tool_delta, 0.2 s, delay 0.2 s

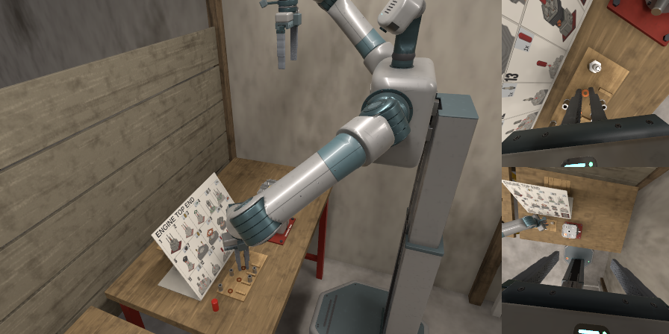R 120 272 1227, 0 100 0, 41 0 91, 128. L -89 957 886, 0 100 0, 97 0 23, 18. Base. Camera 977, -3 50 86, 100 6 0

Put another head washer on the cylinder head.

R500500500 L500500479500500500483
